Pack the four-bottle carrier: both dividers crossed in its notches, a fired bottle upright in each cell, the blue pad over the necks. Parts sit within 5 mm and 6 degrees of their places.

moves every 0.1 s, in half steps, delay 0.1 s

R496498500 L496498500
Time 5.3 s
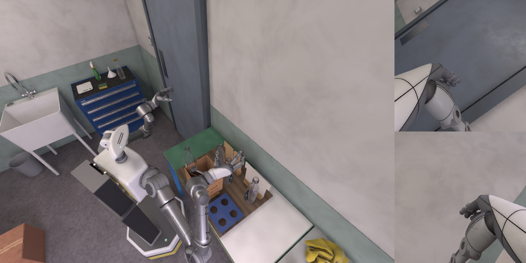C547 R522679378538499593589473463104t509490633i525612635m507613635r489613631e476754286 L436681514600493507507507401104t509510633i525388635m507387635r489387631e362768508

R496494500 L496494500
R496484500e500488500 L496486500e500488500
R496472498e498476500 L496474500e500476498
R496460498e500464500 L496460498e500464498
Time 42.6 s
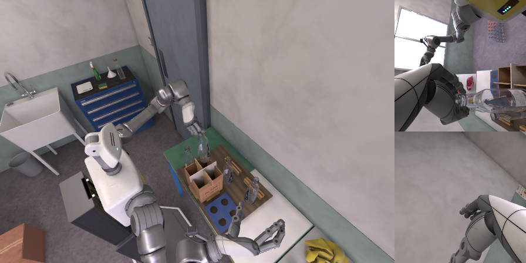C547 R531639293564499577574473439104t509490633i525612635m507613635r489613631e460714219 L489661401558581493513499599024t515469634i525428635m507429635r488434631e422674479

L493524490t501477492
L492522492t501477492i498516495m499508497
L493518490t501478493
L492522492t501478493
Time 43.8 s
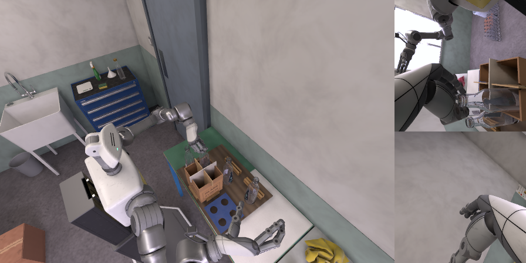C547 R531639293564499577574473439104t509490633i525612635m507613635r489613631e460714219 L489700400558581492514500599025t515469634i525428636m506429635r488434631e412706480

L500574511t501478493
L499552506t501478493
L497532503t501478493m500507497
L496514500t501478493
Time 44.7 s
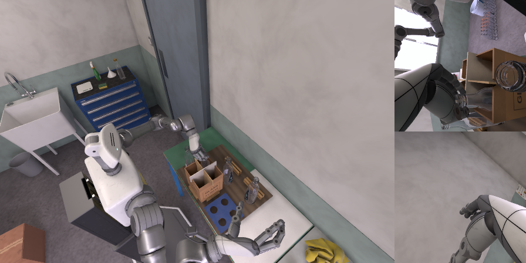C547 R531639293564499577574473439104t509490633i525612635m507613635r489613631e460714219 L490717402558581491514501599025t515470634i525428635m506430635r488434631e407715479

Lt501478493
L496500498t500489497i499508498m500503499
L495500491t500499500i500501500m500501500
L496498489t500501500i500499500m500499500r500499500
L496494494
L496478500t500500499i500499500m500499500r500498500
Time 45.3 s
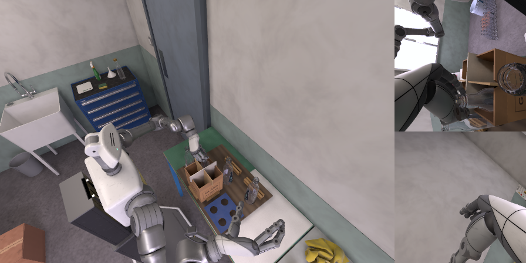C547 R531639293564499577574473439104t509490633i525612635m507613635r489613631e460714219 L490717401558581492514500599028t515472634i525427636m506428635r488434631e408715479

L497452503t500501500i500499500m500499500r500498500
L498426505t499505500i500495500m500495500r500494500
L497406507t499508500i499491500m500491500r500489500e531438503
L479410517501508503500t499509500i500490500m500490500r500485500
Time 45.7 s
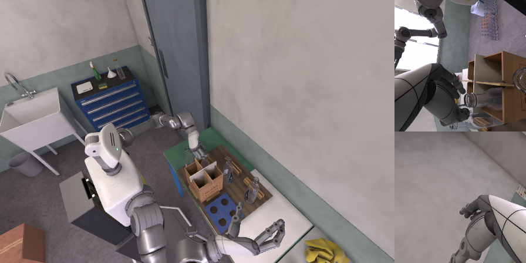C547 R531638293564499577574473439104t509490633i525612635m507613635r489613631e460714219 L490705402558581492514500599034t514475634i525423636m506425635r488429631e412705480

L451434533500518504500i500495500
L425462550502526505500
L412484557502532505500
L412508555503532508500
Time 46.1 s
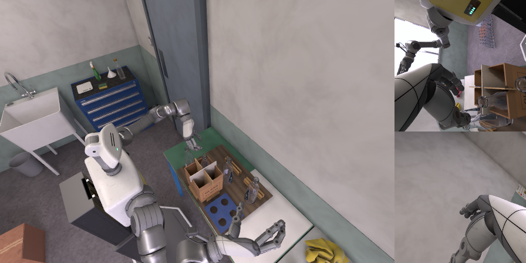C547 R531639293564499577574473439104t509490633i525612635m507613635r489613631e460714219 L478692409555582485528499596049t513482634i525416636m506417635r488416631e404699486

L421534551503530508500
L443552536502522505500
L468556519500512504500
L487544505
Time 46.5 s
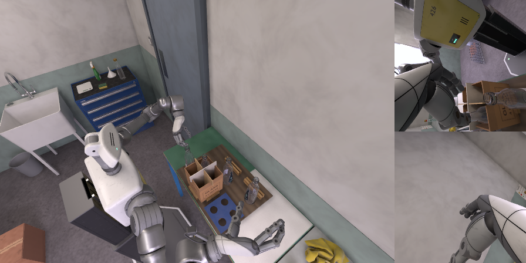C547 R531638293564499577574473439104t509490633i525612635m507613635r489613631e460714219 L464700418548584476546499589050t513482634i525416636m506417635r488416631e393705489

L495520502
L497504501502500501500
hold
hold
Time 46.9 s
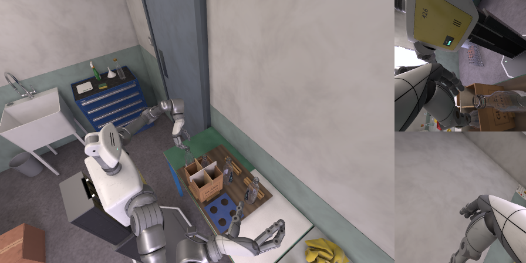C547 R531639293564499577574473439104t509490633i525612635m507613635r489613631e460714219 L463704418547585476547500588050t513482634i525416636m506417635r488416631e393706489

L496520500
L496540500498500499500t500497500i500502500m500502500r500502500
L496548500t500496500m500501500r500503500
L497544501t501489498i499506499m500503499r500506500
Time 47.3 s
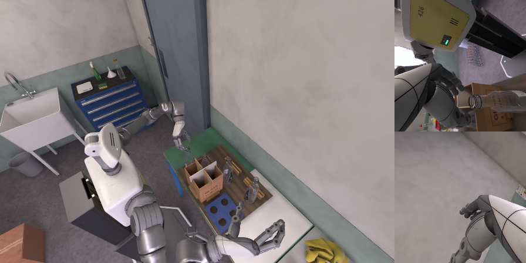C547 R531639293564499577574473439104t509490633i525612635m507613635r489613631e460714219 L463709418547585475547500588049t513482634i525417636m506417635r488416631e391710488

L496532500t500498500i500503500m500503500r500502500
L496522500t500497500i500505500m500505500r500504500
L497512501t500499501i500504500r500505500
L497506501i500505500m500505500
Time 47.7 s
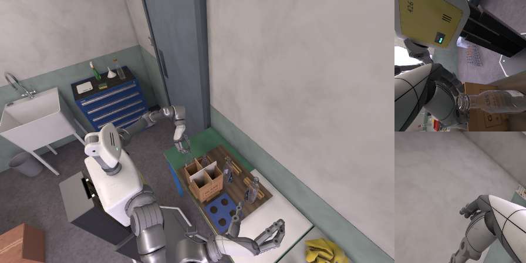C547 R531639293564499577574473439104t509490633i525612635m507613635r489613631e460714219 L463717418547585475547500588037t514476634i525422636m506422635r488422631e388715487

Lt501497500i500505500m500505500r500505500
L496500498t501496500i500505500m500505500r500505500
L496500498t501496500i500505500m500505500r500505500
L497500501t500501500i500501500m500505500r500505500
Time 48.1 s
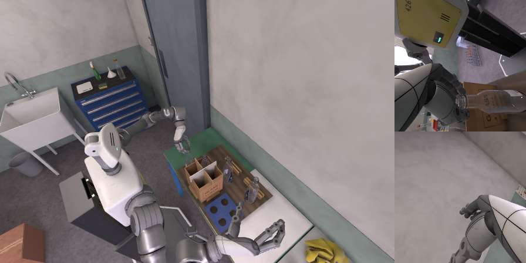C547 R531639293564499577574473439104t509490633i525612635m507613635r489613631e460714219 L463718418547585475547500588030t515473634i525428636m506427635r488428631e388716487

L497500501m500505500r500505500
Lt501495499i500503499m501500500r500504500
Lt502478495i499511497m500503498
Lt503468490i498517495m500506497
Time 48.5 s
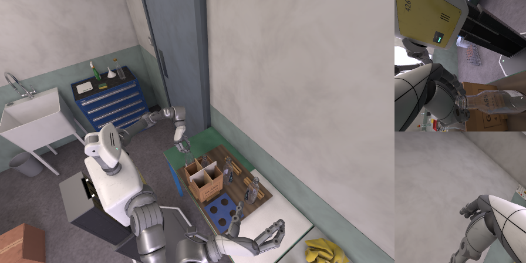C547 R531639293564499577574473439104t509490633i525612635m507613635r489613631e460714219 L463718418547585475547500588028t514474634i525429635m506431636r488434631e388716487

L497498501t503471491m500508497
L496484500t503473491i498518495m500509497r500501500
L496466498t502475492
L498436499500502500500t502474491i497519494
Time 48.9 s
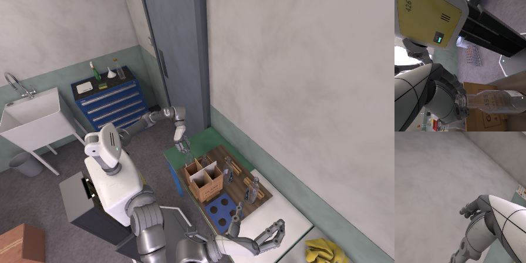C547 R531639293564499577574473439104t509490633i525612635m507613635r489613631e460714219 L463717418547585475547500588025t515470634i526429636m507429636r488435631e388715487

L497408501500504500500t503471489i497520493m499510496
L496392500500506500500t503469488i497521492m499511495
L496386500500508500500t503469488
L497386501500510500500t503470489
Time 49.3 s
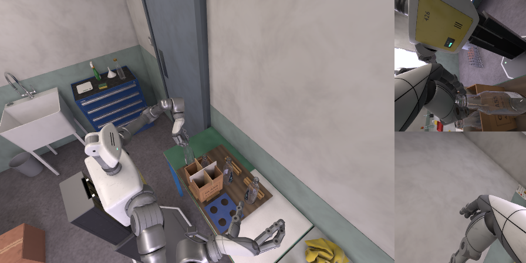C547 R531639293564499577574473439104t509490633i525612635m507613635r489613631e460714219 L463696418546585474550500587024t515470634i526429636m506430635r489436631e397699489

L498386499500508500500t503470489i496520493
L500386496500508500500t503470489m500510496
L501388487499508497500t503470489
L503394473499508497500t503470489
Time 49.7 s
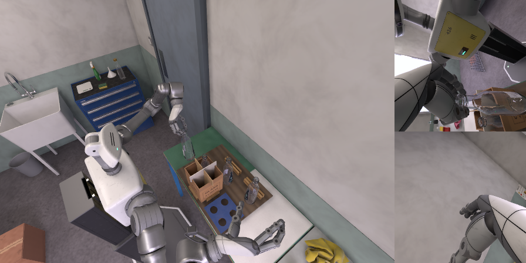C547 R531639293564499577574473439104t509490633i525612635m507613635r489613631e460714219 L463675418544585471555500584024t515470634i525429636m506430635r489436631e404686489

L506404461500508500500t503470489
L510442448500508500500t503470489
L513482436500510500500t503470489
L513498431498508499500t503471489
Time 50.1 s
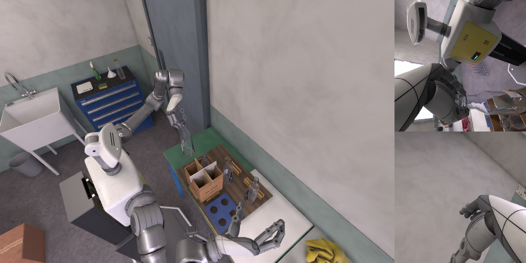C547 R531639293564499577574473438104t509490633i525612635m507613635r489613631e460714219 L466656407542585468561500579024t515470634i525429636m506430635r489436631e418671481

L512498433498508499500t503471489e539490471
L510498443499508497500t503471489
L507500455499508497500t503471489
L501510472498506499500t502471489
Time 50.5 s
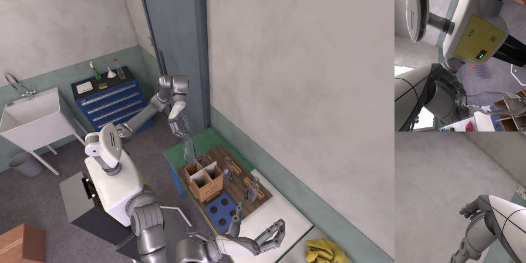C547 R531639293564499577574473438104t509490633i525612635m507613635r489613631e460714219 L469657393539585466566500575024t515470634i525429636m506430635r489436631e426669475

L500522485500504500500t502471489
L498516495t502471489
Lt502471490
Lt502471490
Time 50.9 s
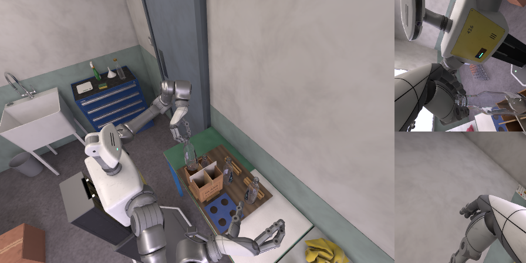C547 R531639293564499577574473439104t509490633i525612635m507613635r489613631e460713219 L470660390538585465568500574024t515470634i525429636m506430635r489436631e428671474

Lt502471490
Lt502471490
Lt502471490
L497504501t502473490i498519493
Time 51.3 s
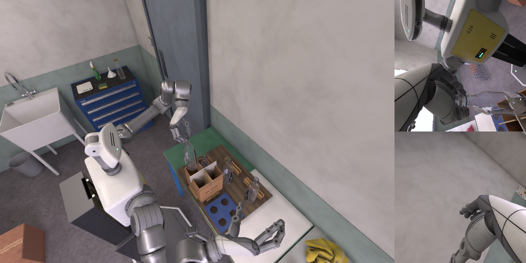C547 R531639293564499577574473439104t509490633i525612635m507613635r489613631e460714219 L470660390538585464568500574024t515470634i525429636m506430635r489436631e428671474

L498516499499502497500t501474491m500509496
L499524497t501475492i498518494
L500524500t501476492i498517494
L500522500t501477493m500508497
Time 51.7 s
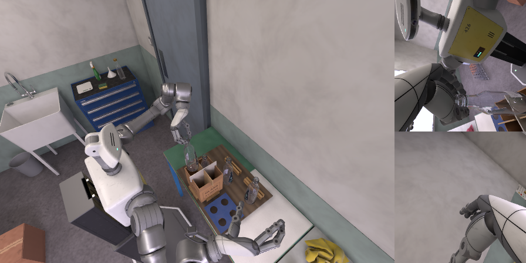C547 R531639293564499577574473439104t509490633i525612635m507613635r489613631e460714219 L470664390539585464568500573024t515470634i525429636m506430635r489436631e428674474

L499520497t501477493
L496522498t501477493i498516495
L496532500t501477493
L495550502t501477493
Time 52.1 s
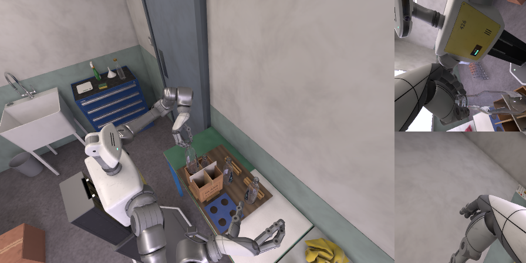C547 R531639293564499577574473439104t509490633i525612635m507613635r489613631e460714219 L471670389539585464568500573025t515471634i525430636m507430635r489436631e427680475

L493572501t501477493
L493588501t501477493e475568511
L493596501t501477493e472570509
L490600502t501477493e469574506
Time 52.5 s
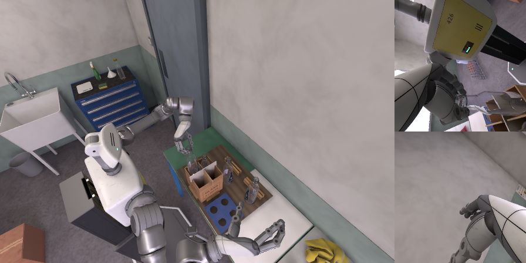C547 R531639293564499577574473439104t509490633i525612635m507613635r489613631e460713219 L471688390539585464568500573025t515471634i525430636m507430635r489436631e422694477

L488600501t501477493e468574503
L490590502t501477493
L493574501t501477493
L493552501t501477493
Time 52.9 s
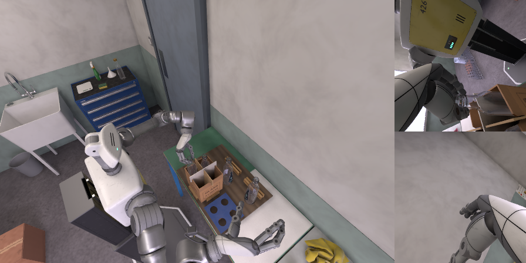C547 R531639293564499577574473439104t509490633i525612635m507613635r489613631e460714219 L470708390539585464568500573025t515471634i525430636m507430635r489436631e417706477

L493530501t501477493
L496514500t501477493
L497504501t501477493
L497500501t501477493
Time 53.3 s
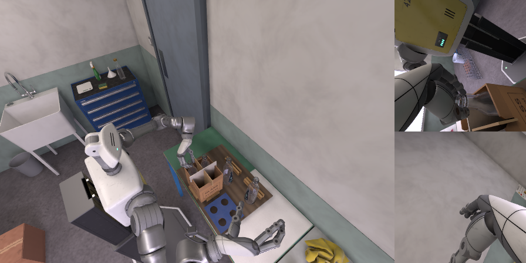C547 R531639293564499577574473439104t509490633i525612635m507613635r489613631e460714219 L469717390539585464568500573025t515471634i525430636m507430635r489436631e414712476

Lt501477493
Lt501477493
Lt501478493
Lt501478493
L500500500t500488498i499508498m500504499
L506500496t500500501i500501500m500501500
L508498497t500501500i500499500m500499500r500499500
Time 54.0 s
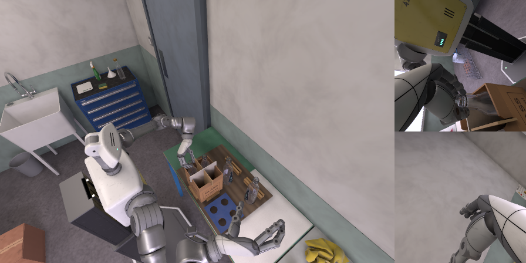C547 R531639293564499577574473439104t509490633i525612635m507613635r489613631e460714219 L470717390539585464568500573026t515471635i525430636m507430635r489436631e414712476

L503496499
L496478500t500499499i500499500m500499500r500498500
L493452501t500500499i500499500m500499500r500498500
L493426501t499504500i500495500m500495500r500494500
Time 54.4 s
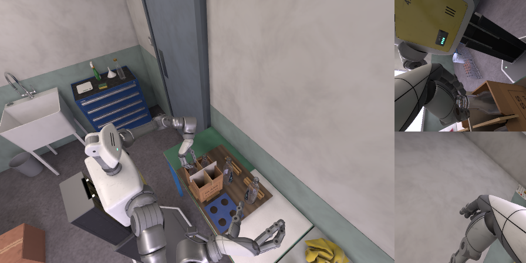C547 R531639293564499577574473439104t509490633i525612635m507613635r489613631e460714219 L471714389539585464568500573029t515473634i526428636m507428636r488434631e416709476

L493406501t499507500i500492500m500491500r500489500
L511410494498494499500t499509500i499490500m500490500r500489500
L546436481498484499500m500493500r500488500
L576464472499478497500r500491500
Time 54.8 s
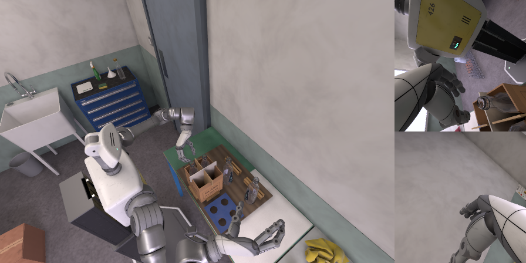C547 R531638293564499577574473439104t509490633i525612635m507613635r489613631e460714219 L471697389540584464567500574043t514479634i525420636m507420636r488424631e421699476

L591486466498476495500t500501500
L597498462498474495500r500498500
L597500464498472495500
L597500464499472493500
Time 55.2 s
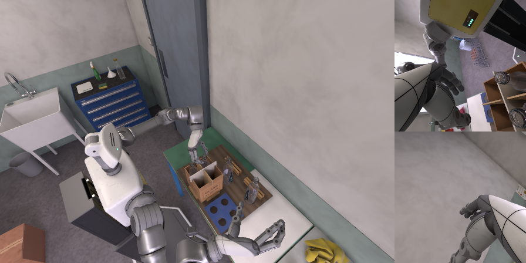C547 R531639293564499577574473438104t509490633i525612635m507613635r489613631e460713219 L494693381547584472551500586050t513482634i525417636m507417636r488416631e434692466

L597500464499472493500
L598500462499472493500
L599502463499470493500
L599500463497470492500
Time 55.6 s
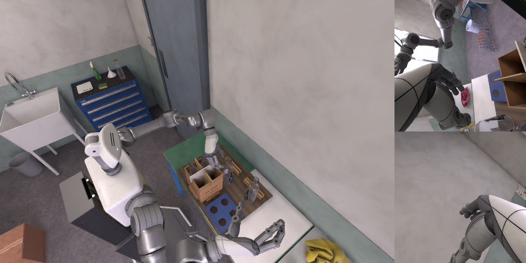C547 R531639293564499577574473438104t509490633i525612635m507613635r489613631e460713219 L516692373555582482532499595050t513482634i525417636m507417636r488416631e444689455

L599500463497472492500
L598500462499472493500
L597500462499472493500
L592514464499474493500
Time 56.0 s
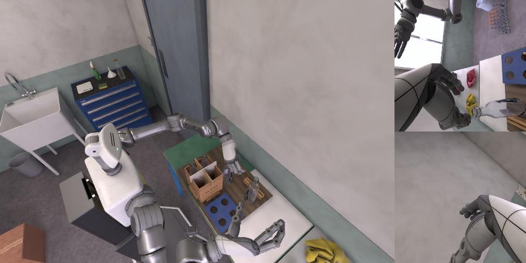C547 R531639293564499577574473438104t509490633i525612635m507613635r489613631e460713219 L536693367559580492514500599050t513482634i525417636m507417636r488416631e450685445

L582536468499476493500
L560550478501482494500
L528554491
L505542498500498496500
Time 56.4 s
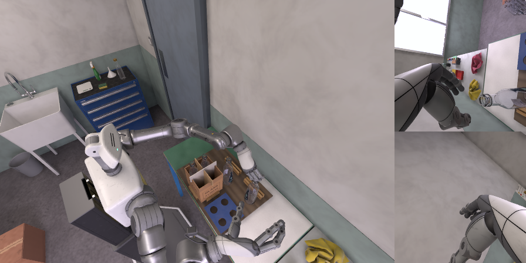C547 R531639292564499577574473438104t509490633i525612635m507613635r489613631e460713219 L555701360561579502497500600050t513482634i525417636m507417636r488416631e456686430

L497520501
hold
hold
hold
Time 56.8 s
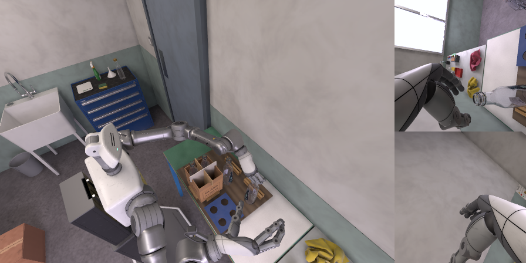C547 R531638293564499577574473439104t509490633i525612635m507613635r489613631e460713219 L556705360563578502496500600050t513482634i525417636m507417636r488416631e456689430

hold
L495518502
L495538502501498498500t500498500i500503500m500503500r500502500e497518503
L496546500t500497499i500503499m500502499r500503500e498512505
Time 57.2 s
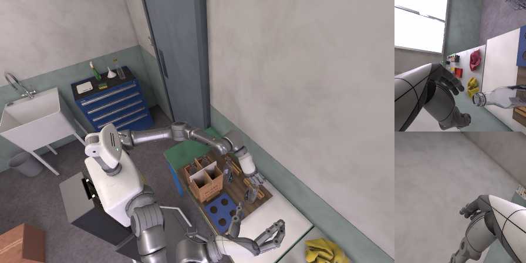C547 R531639293564499577574473439104t509490633i525612635m507613635r489613631e460713219 L556707360563578502496500600050t513482634i525417636m507417636r488416631e455690430

L496542500500500500500t501489499i500507499m500503499r500508500e500502504
L496532500t500498500i500504500m500503500r500502500e499504502
L497520501t500497500i500504500m500504500r500504500e502504496
L496512500t500498500i500504500m500504500r500505500
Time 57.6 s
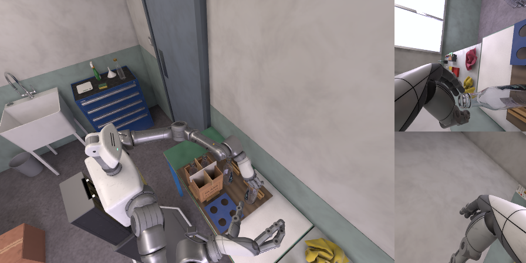C547 R531639293564499577574473439104t509490633i525612635m507613635r489613631e460713219 L556716360563578503496500600038t514475634i525423635m507420635r488422631e454692432

L496504500t500497500i500505500m500505500
L496500500t500497500i500505500m500505500r500505500
L497500501t500497500i500499500m500504500r500505500
Li500498500m500505500r500505500
